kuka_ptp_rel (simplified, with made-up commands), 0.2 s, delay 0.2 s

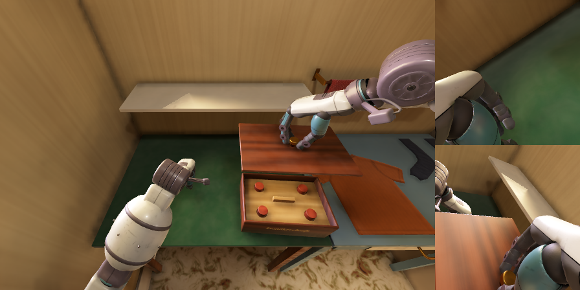R joints 106 77 -78 134 86 -59 13, 534 -225 346, 1 1 -100, 70 71 1, 18, tips 21 39 153, 31 77 155, 6 76 154. L joints 27 18 -24 126 0 -90 32, 580 117 50, 1 0 -100, -100 -5 -1, 17, tips 21 -39 153, 30 -76 154, 6 -77 154. Torso joints 494. Base. Head 0 46. Camera 187 -1 682, 70 0 -72, 0 -100 0

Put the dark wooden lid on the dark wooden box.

R: PTP_REL {A1 -2.52, A2 2.06, A3 -1.15, A4 1.53, A5 -2.66, A6 2.57, A7 -0.05}
R: GRIP(2.7)
L: GRIP(17.1)
